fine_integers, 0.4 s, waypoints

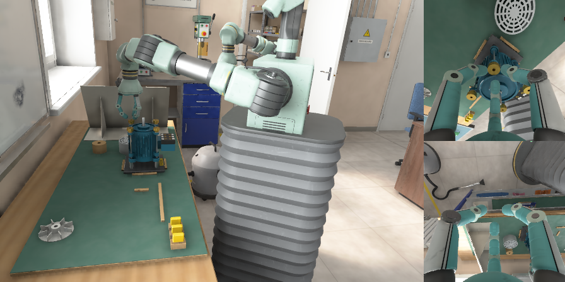R 329 -413 315, 0 1 -100, 5 100 1, 31, tips 0 -23 147, 20 12 146, -20 12 147. L 605 -4 217, 0 0 -100, 8 -100 0, 26, tips 0 21 146, 17 -12 146, -19 -9 146. Base. Camera -54 1015 576, 27 -89 -36, -95 -31 6
32882,-41329,31540,782,31398,93,3080,0,-2319,14663,2037,1175,14636,-2037,1170,14658,60507,-363,21689,-31363,-1295,40,2604,0,2112,14585,1734,-1228,14587,-1872,-882,14569,0,0,0

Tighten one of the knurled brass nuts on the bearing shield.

32857,-41350,31538,781,31389,87,3096,0,-2300,14662,1958,1173,14635,-2040,1183,14654,58233,-1686,23673,-29010,-11997,-4,3078,0,2373,14686,1950,-1230,14636,-2038,-1100,14619,-13,2,1
